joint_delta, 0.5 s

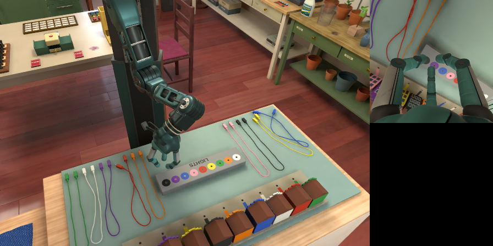R joints -39 21 85 -50 -110 -96, 446 166 958, 4 -14 -99, -46 87 -14, 23, tips 0 -20 152, 17 10 153, -17 10 153. Torso joints 812. Base. Camera 1017 252 1708, -72 -1 -70, -2 100 0

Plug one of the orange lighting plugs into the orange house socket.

R596522396610502209501t500500500i500500500m500500500 B500500500
